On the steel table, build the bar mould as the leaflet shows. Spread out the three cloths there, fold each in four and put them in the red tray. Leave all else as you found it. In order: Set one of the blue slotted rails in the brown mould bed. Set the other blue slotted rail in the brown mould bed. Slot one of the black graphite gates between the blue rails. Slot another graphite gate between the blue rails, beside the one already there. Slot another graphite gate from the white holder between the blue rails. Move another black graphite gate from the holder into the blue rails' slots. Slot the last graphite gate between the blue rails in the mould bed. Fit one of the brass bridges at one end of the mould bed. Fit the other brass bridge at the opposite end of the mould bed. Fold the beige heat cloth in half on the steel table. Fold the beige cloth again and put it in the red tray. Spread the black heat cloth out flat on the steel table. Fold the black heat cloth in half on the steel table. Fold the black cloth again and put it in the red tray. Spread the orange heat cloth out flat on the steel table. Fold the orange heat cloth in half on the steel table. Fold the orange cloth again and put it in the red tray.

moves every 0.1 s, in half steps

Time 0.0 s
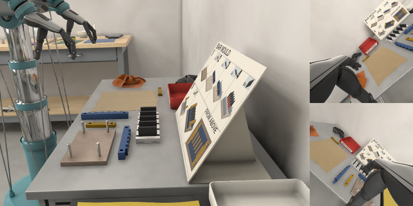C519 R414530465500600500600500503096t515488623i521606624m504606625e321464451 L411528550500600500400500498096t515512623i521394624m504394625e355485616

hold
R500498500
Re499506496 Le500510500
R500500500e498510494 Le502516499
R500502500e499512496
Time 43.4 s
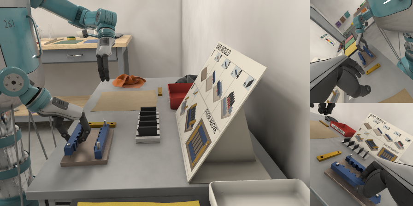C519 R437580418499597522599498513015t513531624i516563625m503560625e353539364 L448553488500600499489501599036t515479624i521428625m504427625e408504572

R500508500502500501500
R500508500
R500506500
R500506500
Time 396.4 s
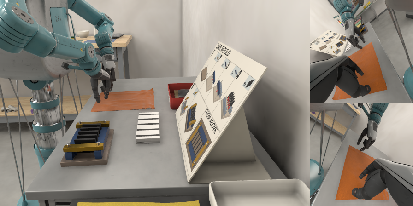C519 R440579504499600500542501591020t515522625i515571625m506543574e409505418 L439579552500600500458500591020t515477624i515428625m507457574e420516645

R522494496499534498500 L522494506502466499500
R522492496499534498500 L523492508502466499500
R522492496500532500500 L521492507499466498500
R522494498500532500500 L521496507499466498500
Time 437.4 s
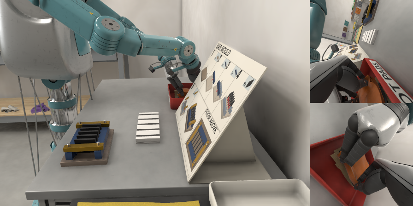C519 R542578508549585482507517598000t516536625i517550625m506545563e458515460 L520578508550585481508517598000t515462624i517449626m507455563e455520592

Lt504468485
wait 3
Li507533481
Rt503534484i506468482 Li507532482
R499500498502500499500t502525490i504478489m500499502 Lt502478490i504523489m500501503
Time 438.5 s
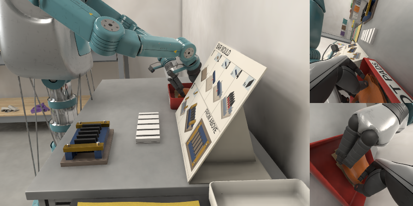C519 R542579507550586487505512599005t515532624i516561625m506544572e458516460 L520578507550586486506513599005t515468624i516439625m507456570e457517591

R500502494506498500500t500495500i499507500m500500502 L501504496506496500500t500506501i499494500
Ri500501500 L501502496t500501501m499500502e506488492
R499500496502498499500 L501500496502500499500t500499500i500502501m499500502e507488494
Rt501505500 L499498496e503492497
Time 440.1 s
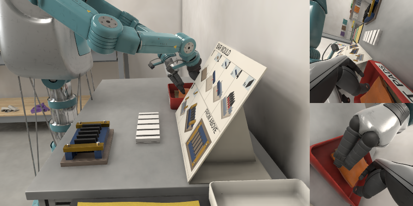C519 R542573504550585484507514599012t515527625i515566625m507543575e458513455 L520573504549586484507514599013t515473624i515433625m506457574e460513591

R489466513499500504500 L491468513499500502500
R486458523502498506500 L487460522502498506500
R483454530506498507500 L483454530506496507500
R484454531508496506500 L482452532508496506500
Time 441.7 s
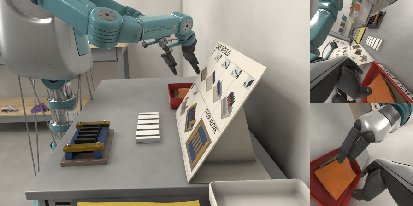C519 R535556512544590492503507600031t515515625i515579625m507543575e459509451 L512557519542590493500508600032t515486624i515420626m506456574e463508609

R487482477508498500500t500486500i500513500 L481488557506490507500
R487480475508500500500 L478488562507490509500
R484480473508500500500 L476488563505490509500
R482480472509500502500 L474488563502488508500e487490558
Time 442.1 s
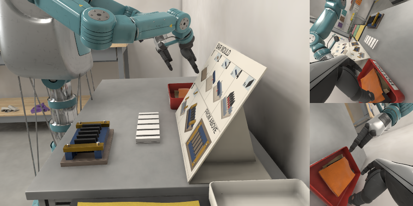C519 R532553508544590497502502600047t515504625i515589625m507543575e455509445 L508555531538592499493504600047t515496624i515411626m506456574e461507621

R471480469509504504500 L469488560501486510500
R457480466508508506500 L467488559499484511500
R442482462508514508500 L464490558497484511500
R431480459509518510500e446486432 L462490558496484509500
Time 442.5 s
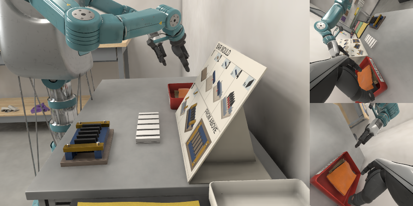C519 R521548500540592501510495599047t515504625i515589625m507543575e448508434 L500552545531595502480505598047t515496624i515411626m506456574e456506633

R424482459510522512500e440480432 L462488558496482509500
R419486462510524512500 L462488558495482512500
R417488469508526514500 L462490558495484512500
R415492478508526514500 L462490558497484511500
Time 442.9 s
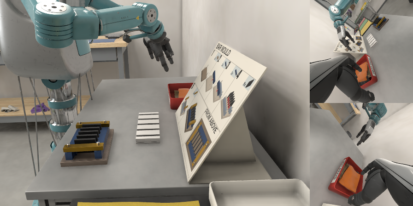C519 R504545492532595500528491595047t515504625i515589625m507543575e434504421 L491549557523597501468506595047t515496624i515411626m506456574e448505645

R415494484509528516500 L462488558497482511500
R416496488509530516500 L464488556494482510500
R421498491507528517500 L465490553496484509500
R428498493506524515500 L470492548496486509500
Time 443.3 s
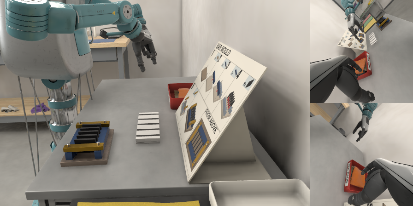C519 R486544490521598500548490587047t515504625i515589625m507543575e422498413 L484547569516599501456506590047t515496624i515411626m506456574e439502656

R447498496505518511500 L479494535498490507500
R466500497504512507500 L486496523499494504500
R485500498
L499500502
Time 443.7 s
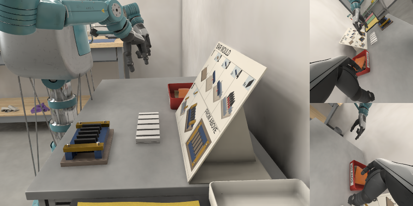C519 R480544489517598501555490583047t515504625i515589625m507543575e417494410 L481546573514599501452506588047t515496624i515411626m506456574e434500660

hold
hold
hold
hold
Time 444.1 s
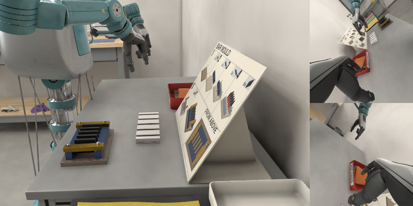C519 R480544489517599501555490583047t515504625i515589625m507543575e417494410 L481546573514599501452506588047t515496624i515411626m506456574e434500660

hold
hold
hold
hold
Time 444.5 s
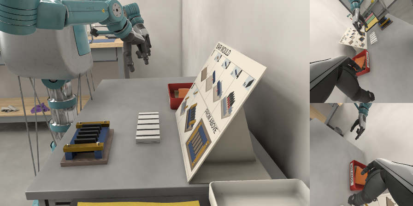C519 R480544489517599501555490583047t515504625i515589625m507543575e417494410 L481546573514599501452506588047t515496624i515411626m506456574e434500660

done
